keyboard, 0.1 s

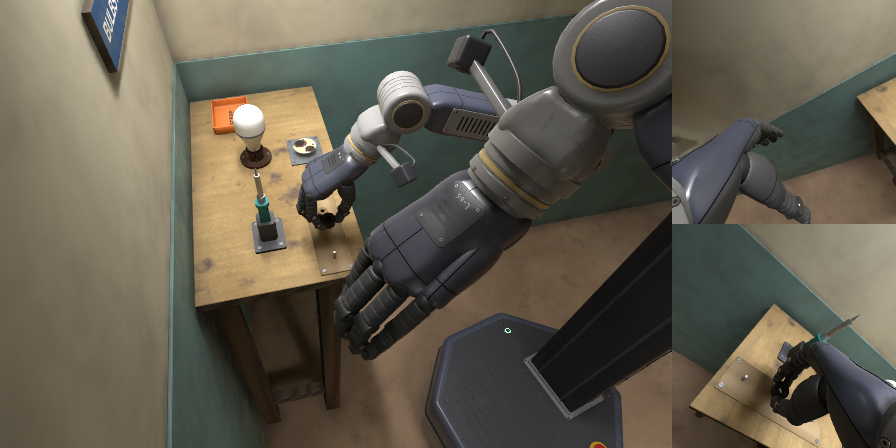R -15 567 463, 0 100 0, -97 0 -23, 17, tips 15 29 124, 24 60 126, 7 62 125, -10 42 57, -22 41 52. L 60 345 194, 0 100 0, 91 0 42, 96, tips 15 12 123, 21 -106 124, 4 -106 125, -13 -107 122, -28 -104 102. Base. Camera 619, 0 78 62, 100 0 0

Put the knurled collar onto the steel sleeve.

R> a2 r21 k1 x15 middle -1 -1 1
